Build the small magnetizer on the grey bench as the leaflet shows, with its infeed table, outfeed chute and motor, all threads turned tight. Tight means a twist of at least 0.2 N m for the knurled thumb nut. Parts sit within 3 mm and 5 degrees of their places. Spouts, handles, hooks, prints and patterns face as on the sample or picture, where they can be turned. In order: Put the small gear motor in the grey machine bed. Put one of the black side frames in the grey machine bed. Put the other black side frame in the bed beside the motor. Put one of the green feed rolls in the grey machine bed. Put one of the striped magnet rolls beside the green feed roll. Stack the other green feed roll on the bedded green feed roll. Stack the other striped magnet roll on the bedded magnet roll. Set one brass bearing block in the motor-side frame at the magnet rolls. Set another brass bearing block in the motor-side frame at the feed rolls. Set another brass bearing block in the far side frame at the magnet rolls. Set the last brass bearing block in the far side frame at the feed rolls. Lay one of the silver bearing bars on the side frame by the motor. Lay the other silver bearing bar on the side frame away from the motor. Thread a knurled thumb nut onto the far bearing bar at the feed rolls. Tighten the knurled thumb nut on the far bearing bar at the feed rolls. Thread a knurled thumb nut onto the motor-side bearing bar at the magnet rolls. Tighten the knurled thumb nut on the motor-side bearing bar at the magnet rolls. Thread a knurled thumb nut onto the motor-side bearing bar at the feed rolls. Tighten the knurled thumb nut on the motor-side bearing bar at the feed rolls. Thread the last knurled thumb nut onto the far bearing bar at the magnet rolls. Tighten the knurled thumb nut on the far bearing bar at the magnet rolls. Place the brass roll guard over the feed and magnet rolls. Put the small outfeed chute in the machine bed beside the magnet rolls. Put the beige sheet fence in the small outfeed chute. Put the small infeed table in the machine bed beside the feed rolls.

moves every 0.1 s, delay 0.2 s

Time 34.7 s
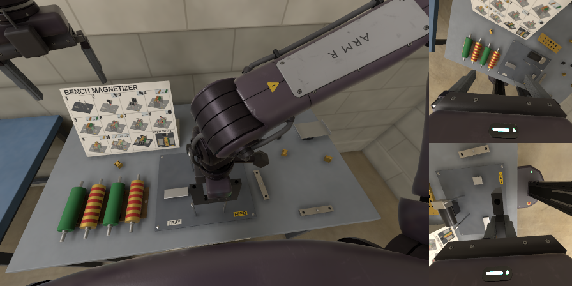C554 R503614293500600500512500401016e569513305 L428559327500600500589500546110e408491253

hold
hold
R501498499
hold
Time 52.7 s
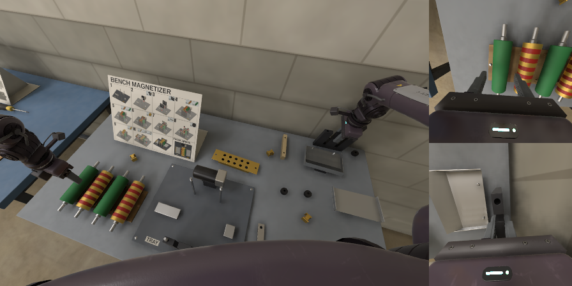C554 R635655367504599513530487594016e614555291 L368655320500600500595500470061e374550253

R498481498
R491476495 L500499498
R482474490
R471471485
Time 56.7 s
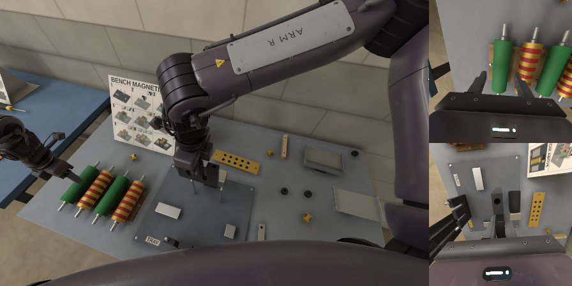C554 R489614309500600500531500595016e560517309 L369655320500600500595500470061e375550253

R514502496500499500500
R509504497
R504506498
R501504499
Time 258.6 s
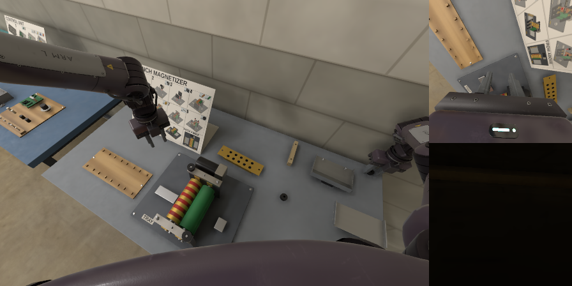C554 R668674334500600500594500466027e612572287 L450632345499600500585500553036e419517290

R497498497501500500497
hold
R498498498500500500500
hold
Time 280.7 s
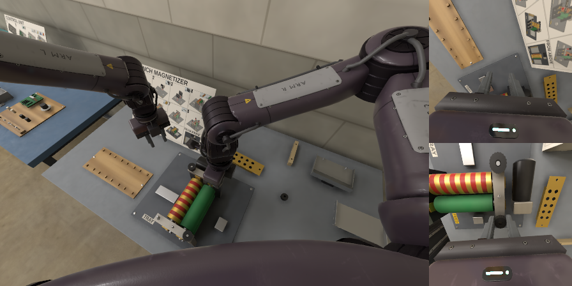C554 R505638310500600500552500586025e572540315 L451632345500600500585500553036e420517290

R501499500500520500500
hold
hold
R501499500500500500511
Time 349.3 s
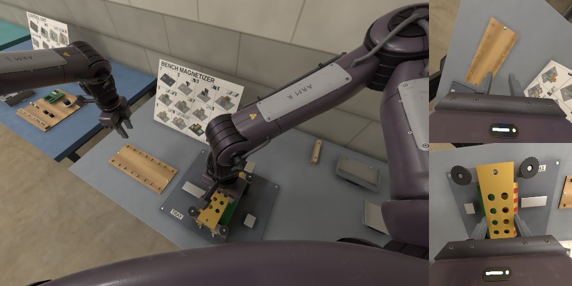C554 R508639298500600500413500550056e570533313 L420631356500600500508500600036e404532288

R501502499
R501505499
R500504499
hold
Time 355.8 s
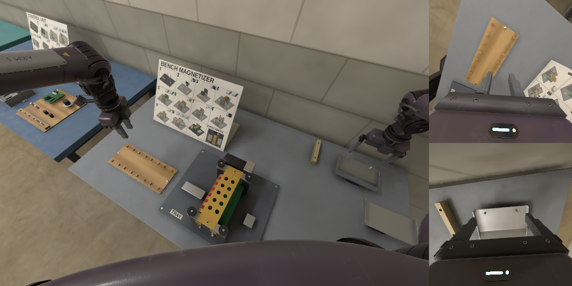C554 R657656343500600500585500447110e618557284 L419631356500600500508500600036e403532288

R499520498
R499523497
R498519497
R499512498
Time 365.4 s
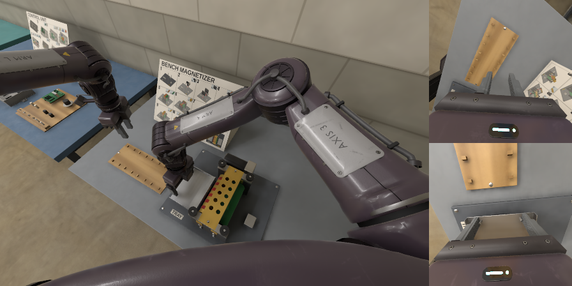C554 R472664319501600500549500587095e533552313 L420631356500600500508500600036e404532288

R502499499
hold
R502500499500500500510
hold
hold
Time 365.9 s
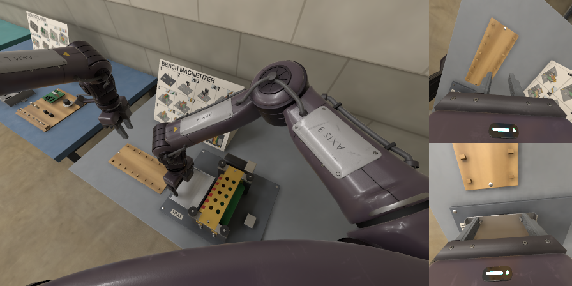C554 R472665319501600500549500587095e532553313 L420631356500600500508500600036e404532288

hold
R501498499
R501490499
R502478499500499501460e504483501
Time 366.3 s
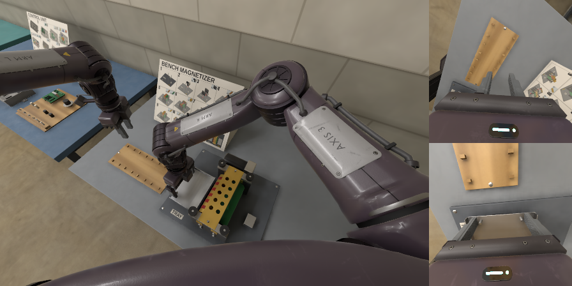C554 R472665319501600500549500587105e532553313 L420631356500600500508500600036e404532288

R509468501500497501460
R518462503500494500460
R530463505500490500460
R539466507500487500460
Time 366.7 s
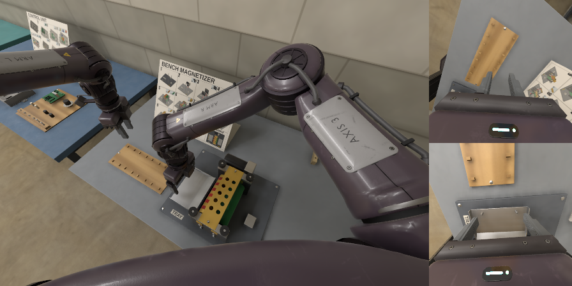C554 R475655320500600500546500589094e536546313 L420632356500600500508500600036e404532288

R544469509500485500460e540471499
R545472509500485500466e539471495
R547474510500485499500
R547477510499484499500
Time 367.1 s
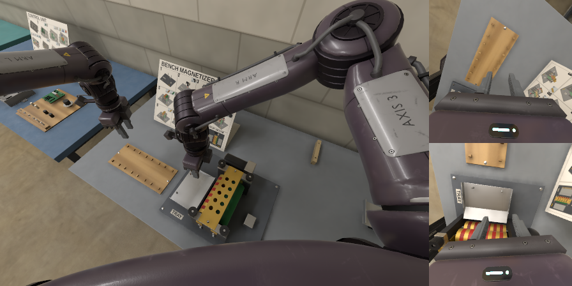C554 R488642323500600500530500595053e552533314 L420631356500600500508500600036e404532288

R549482512499484500500
R551487514500485500500
R552494514500486500500e544506490
R552499515500485500500e545517491
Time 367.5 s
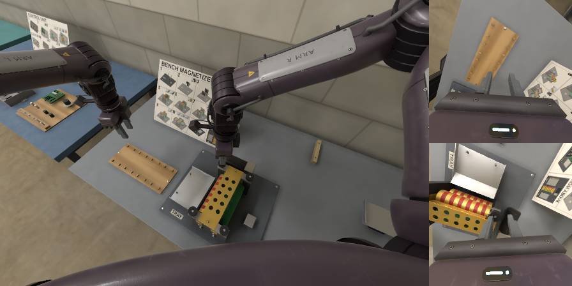C554 R512631329500600500504500600031e571523310 L420631356500600500508500600036e404532288

R552503515500485500500e542519489
R552505514500485500500e538519487
R551508512500485499500e532518487
R551510512501485499500e527514486
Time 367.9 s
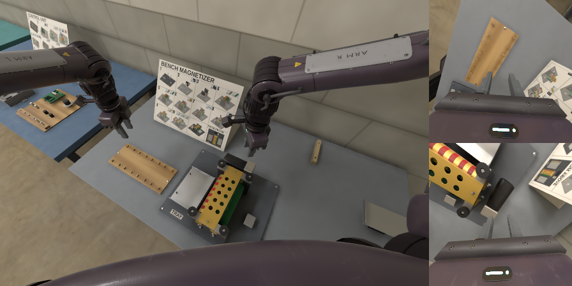C554 R534631336500600500482500598031e590527304 L420631356500600500508500600036e403532288

R551512512501485500500e527516484
R550513513500485500500e522515486
R549515513500485500500e517517489
R548515513501485500500e514516490
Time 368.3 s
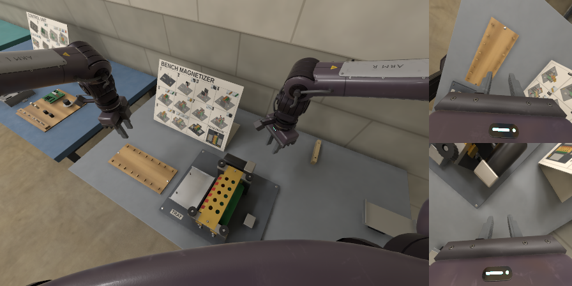C554 R557636342500600500460500592031e605534296 L420631356500600500508500600036e403532288

R549516512501485499500e512517491
R549516513500485499500e508515494
R548516513500485500500e505516497
R547516513501485500500e504514498
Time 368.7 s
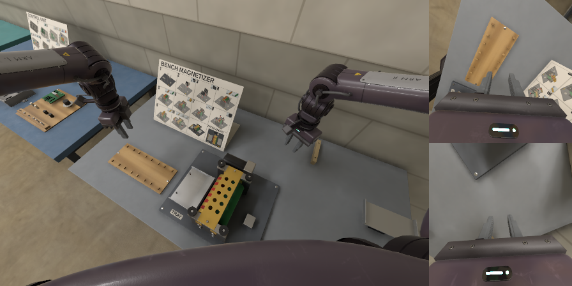C554 R579644348500600500440500580031e613541290 L419631356500600500508500600036e403532288

R548517513501485500500e501514501
R547517513501485499500e495514506
R546518513500486499500e492516511
R543517513500486500500
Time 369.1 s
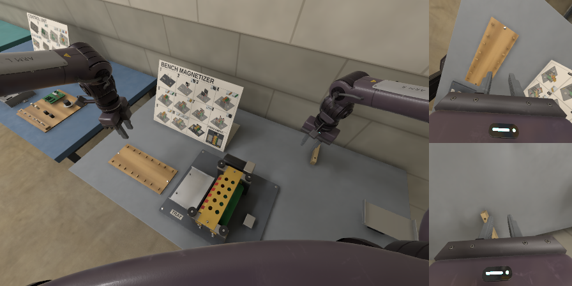C554 R600652354500600500424500565031e615548288 L419631356500600500508500600036e403532288

R533516509501489500500
R521512505501493499500
R510506501501496499500
hold
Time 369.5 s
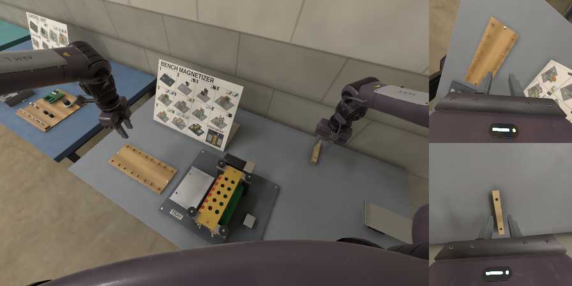C554 R617660359500600500414500550031e612553292 L419631356500600500508500600036e403532288

R499498498500500500500
R499498499
hold
hold
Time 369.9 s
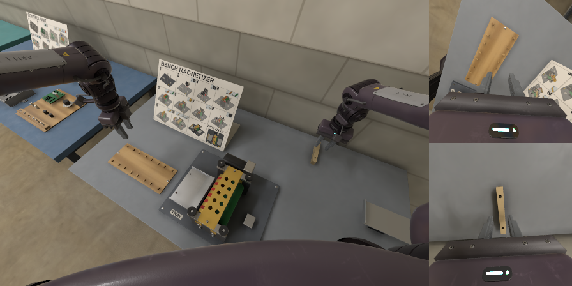C554 R619660359500600500412500548031e611554293 L419631356500600500508500600036e403532288

hold
hold
R498498498
R497499498
R497499498
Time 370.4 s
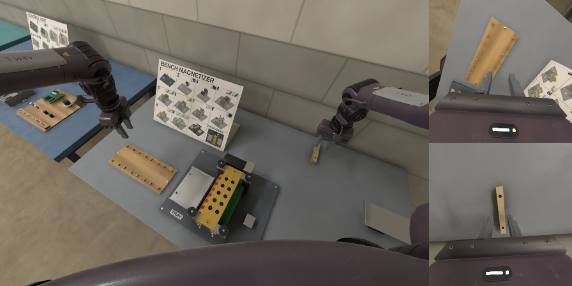C554 R619661359500600500412500548031e611555293 L419631356500600500508500600036e403532288

hold
hold
R498505499
R498512499
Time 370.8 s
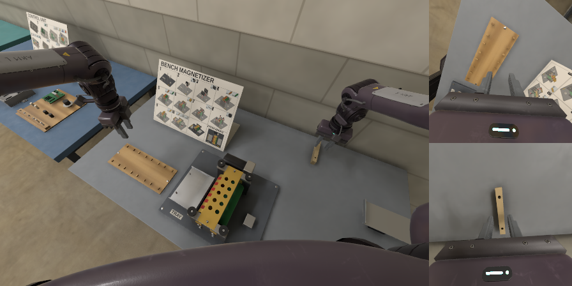C554 R618661359500600500412500548031e611554293 L419631356500600500508500600036e403532288

R498516499
R498517499
R499515499
R499511499
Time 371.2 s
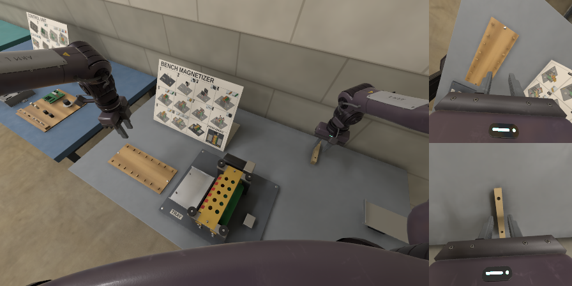C554 R618666359500600500412500548031e610557295 L419631356500600500508500600036e403532288

R499506499
hold
hold
R499498498501500500497
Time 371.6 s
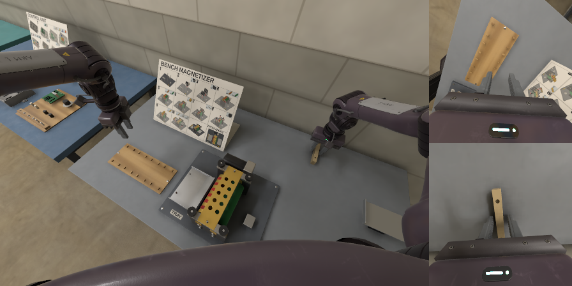C554 R618671360500600500412500548031e607561296 L419631356500600500508500600036e403532288

hold
R499498498500500500500
R499499499500500500497
R499499499500500500497
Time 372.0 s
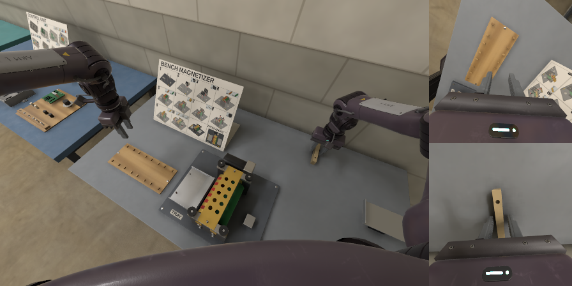C554 R618671359500600500412500548031e608560295 L419631356500600500508500600036e403532288

hold
R499498498500500500497
hold
R500499498500500500497
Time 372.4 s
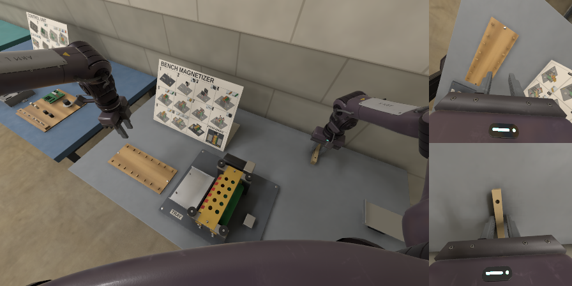C554 R618671360500600500412500548025e608561296 L419631356500600500508500600036e403532288

hold
R499499498500500500497
hold
R499498499500500500497
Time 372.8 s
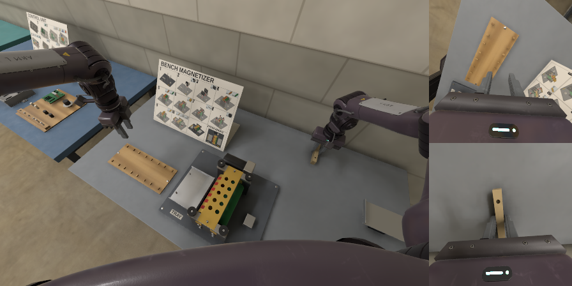C554 R618671359500600500412500548019e608561296 L419631356500600500508500600036e403532288

hold
R499498498500500500497
hold
hold
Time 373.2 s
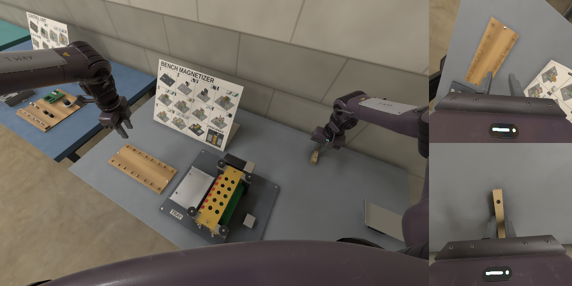C554 R618671360500600500412500548016e608561296 L419631356500600500508500600036e403532288

hold
R499490499
R498482498
R491480496
R483481494
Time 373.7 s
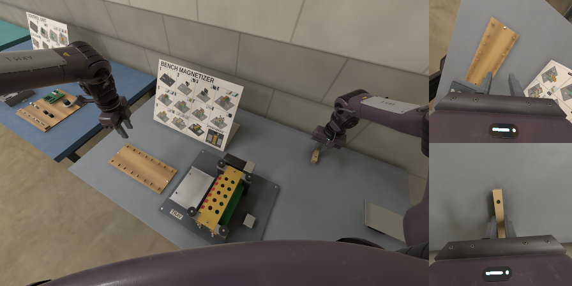C554 R618670359500600500412500548016e608560295 L419631356500600500508500600036e403532288

R471479491
R460477488
R454476487
R453477487e501488500
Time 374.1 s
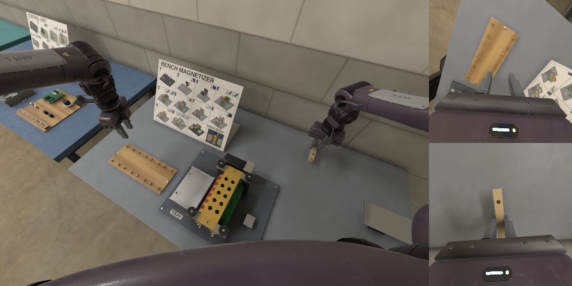C554 R608660357500600500412500548016e612555292 L419631356500600500508500600036e403532288

R452477487
R452478486
R452478486500499500500
R453479486
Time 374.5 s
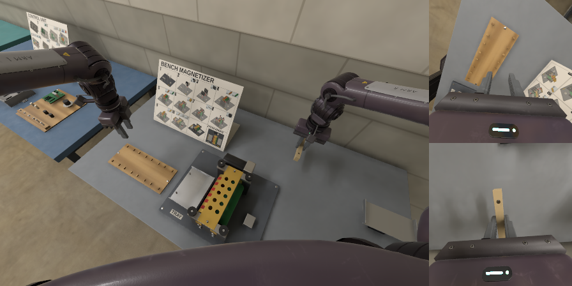C554 R588650352500600500412500548016e615550289 L419631356500600500508500600036e403532288

R453479487
R452479487500499500500
R451480487500498500500e481489518
R452481487499498500500e476481520
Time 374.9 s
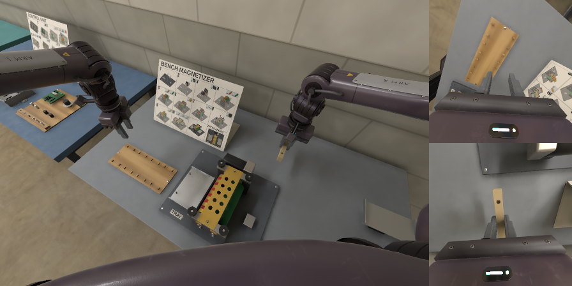C554 R567641346500600501412500547016e612547292 L419631356500600500508500600036e403532288

R451481487499498500500e471477521
R451482487500497500500e469480520
R451484487e469487519
R450486487500499500500e464486519
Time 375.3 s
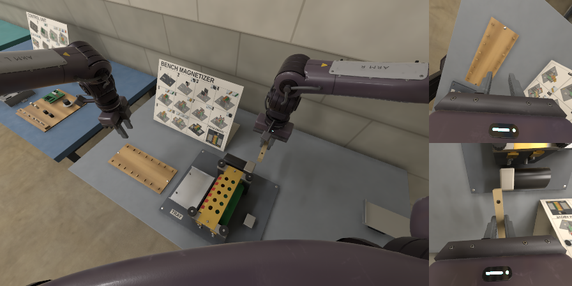C554 R545633341500600500410500544016e603540299 L420631356500600500508500600036e403532288

R450487488e459484518
R450489488e460489516
R449493488500501501500e460497515
R450498487500502501500e457503514
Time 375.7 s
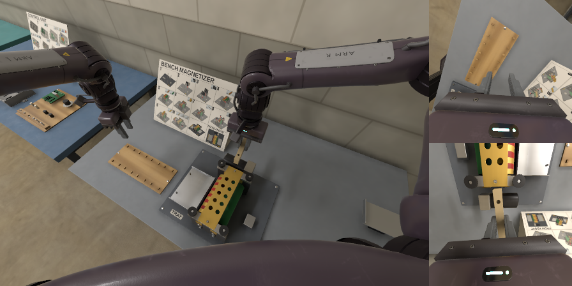C554 R524628336501600501410501543016e589533307 L420631356500600500508500600036e403532288

R451506486500502500500e457508513
R453514485500502500500e456511511
R456521484500502501500
R459526484500502501500
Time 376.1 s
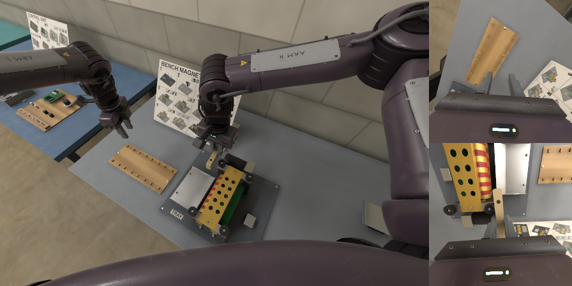C554 R504628332501600500411501545016e571533313 L420631356500600500508500600036e404532288

R462530484
R464532484501501500500
R467535485501502500500
R471536487
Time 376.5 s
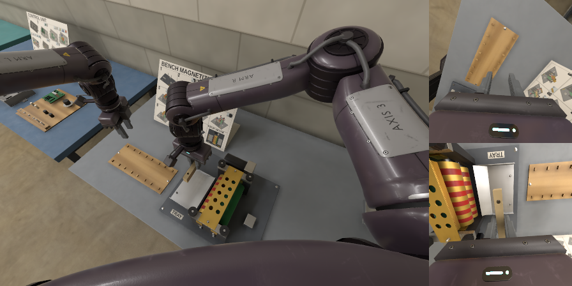C554 R483641324501600500412501547016e552541316 L420631356500600500508500600036e404532288

R481530490500501501500
R491522494
R498512498
hold
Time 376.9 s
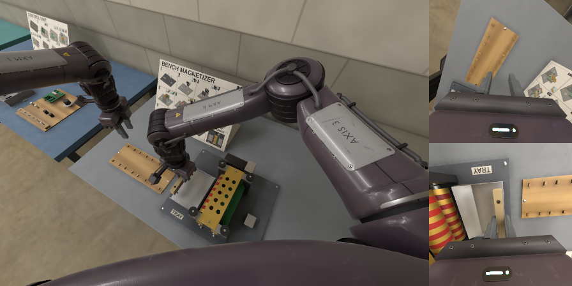C554 R472656319501600500413501549016e538552314 L420631356500600500508500600036e404532288

R501499499
hold
hold
hold
R503499499
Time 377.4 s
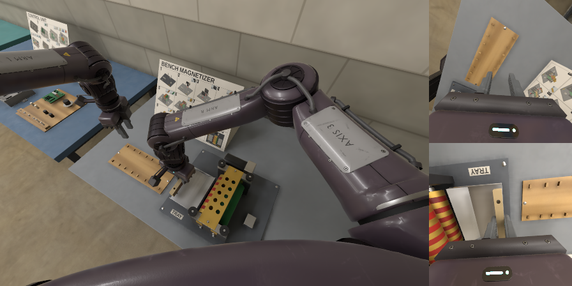C554 R471658319500600500413500549016e537554314 L420631356500600500508500600036e404532288

R504499500
hold
hold
hold
